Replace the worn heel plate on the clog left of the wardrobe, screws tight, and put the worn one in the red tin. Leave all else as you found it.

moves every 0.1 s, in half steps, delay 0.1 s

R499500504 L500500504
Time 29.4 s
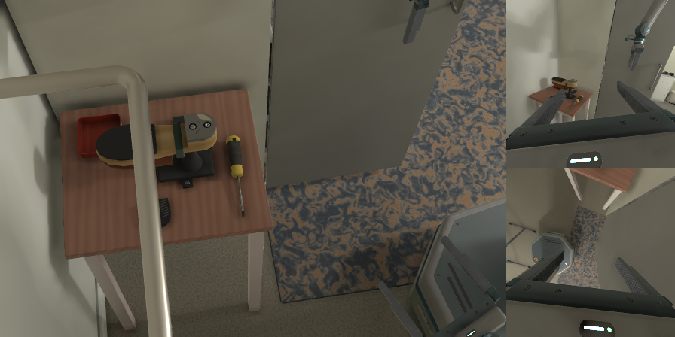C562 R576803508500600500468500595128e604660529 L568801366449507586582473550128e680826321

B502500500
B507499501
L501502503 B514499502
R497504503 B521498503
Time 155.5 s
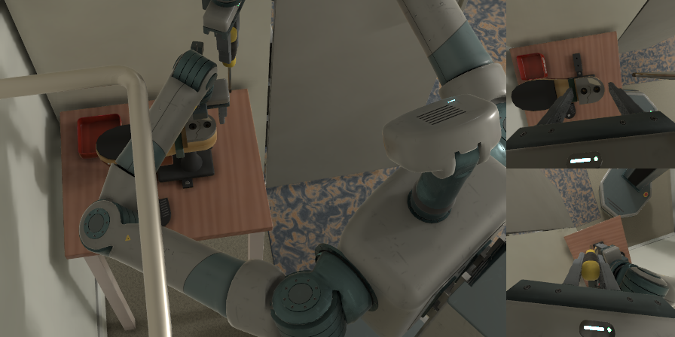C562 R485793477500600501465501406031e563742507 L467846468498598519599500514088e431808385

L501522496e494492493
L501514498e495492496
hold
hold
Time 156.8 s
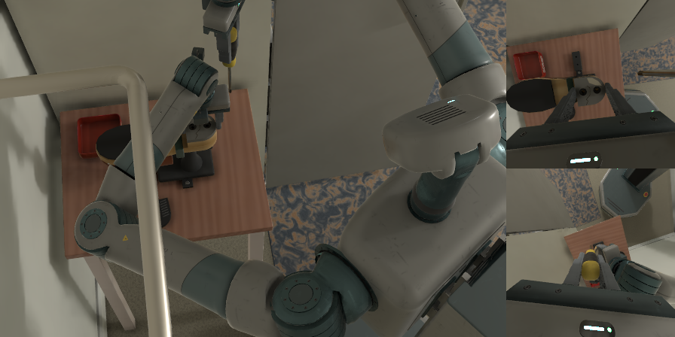C562 R485793477500600501465501406031e563743507 L467850467497598519599500515071e430806383

hold
hold
L502488501
L497476503
L473460516500492500500
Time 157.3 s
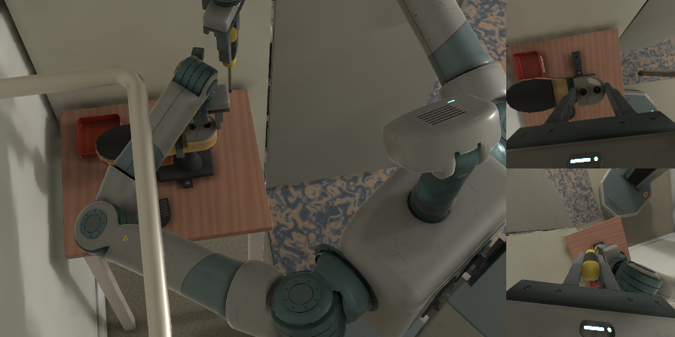C562 R485793477500600501465501406031e563743507 L467850467497598519599500515071e430806383

L442452530500484500500
L411452544500474500500
L393462554500470500500
L383476561502466501500
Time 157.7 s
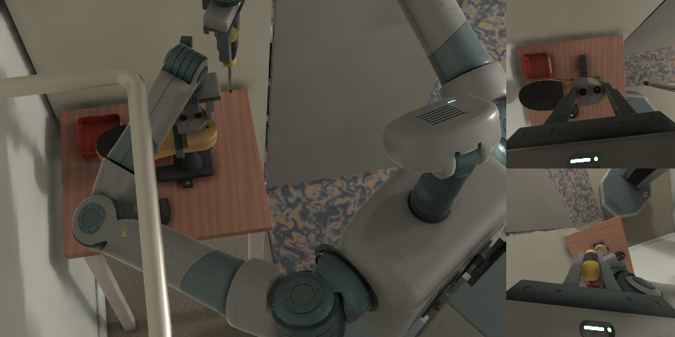C562 R485793477500600501465501406031e563742507 L460844471496598518598500521071e429802385

L380494564501466503500
L380512564501466503500
L383530561501466503500
L386550554501466503500
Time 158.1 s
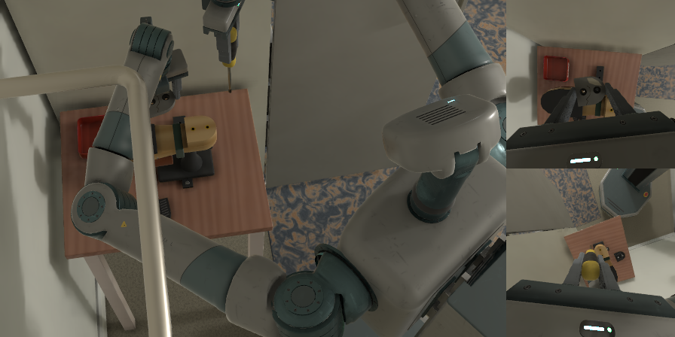C562 R485793477500600501465501406031e563742507 L442842481493598517592500539071e430796389

L389566546503466503500
L393580535503464503500
L400592523503464503500
L407602510501464503500
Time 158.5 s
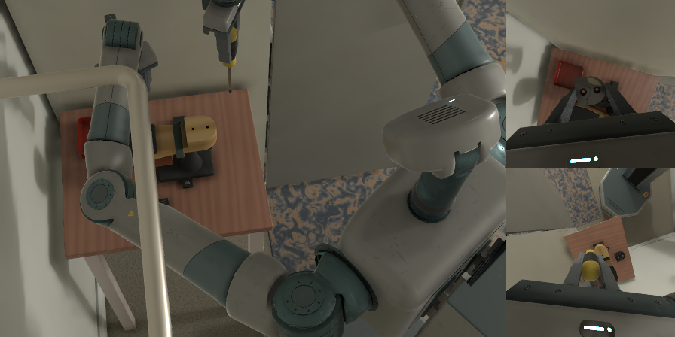C562 R485793477500600501465501406031e563742507 L424851489490598515583500555071e434797394

L413608498501466503500
L420612485501466503500
L428612475501466503500
L441596474501472503500
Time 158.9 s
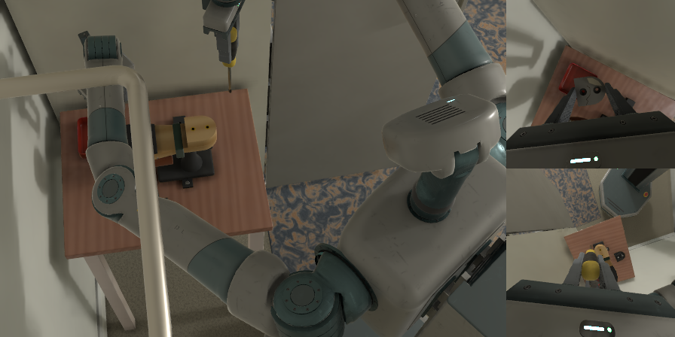C562 R485793477500600501465501406031e563742507 L409867491487598513571500570071e438801398

L458576476501478503500
L476550485
L491530490
L498516495500498500500
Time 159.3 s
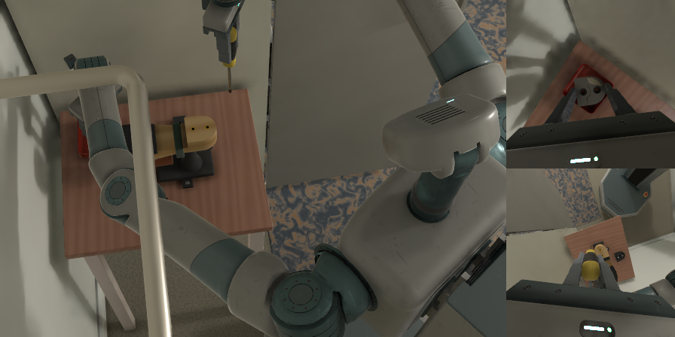C562 R485793477500600501465501406031e563742507 L401881487485598512561500579071e441806399

hold
hold
L503496497
hold
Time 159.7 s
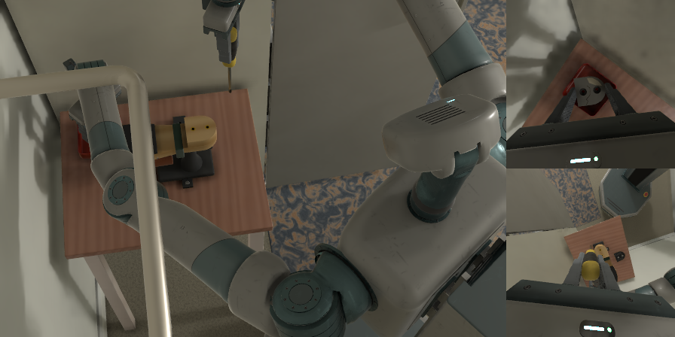C562 R485793477500600501465501406031e563742507 L400883487485598512561500580071e442806400

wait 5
L504496495
hold
hold
hold
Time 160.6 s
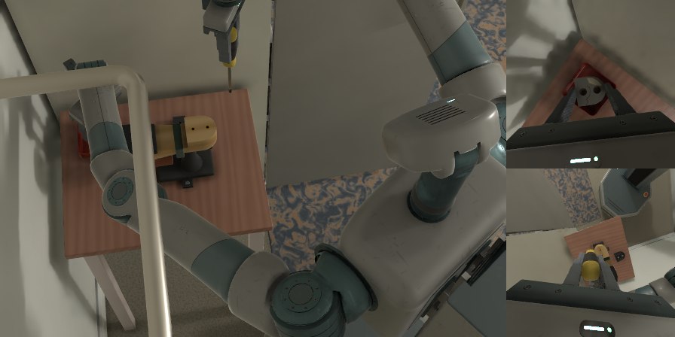C562 R485793477500600501465501406031e563742507 L401883487485598512560500580071e441806399

hold
L503512497
L502526494500498500500
L502542494
L502546494
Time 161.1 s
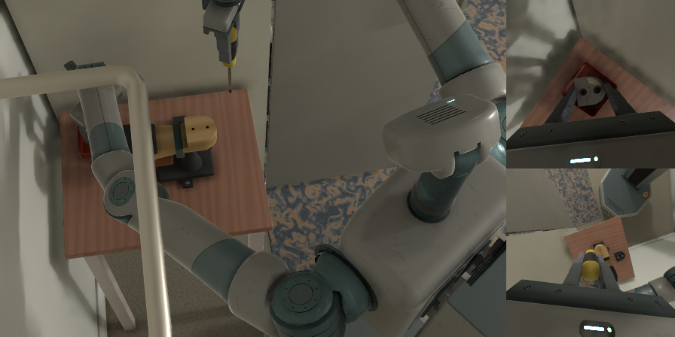C562 R485793477500600501465501406031e563742507 L401886486485598511560500580071e442807400

L503538497
L503526497
L503512497
hold
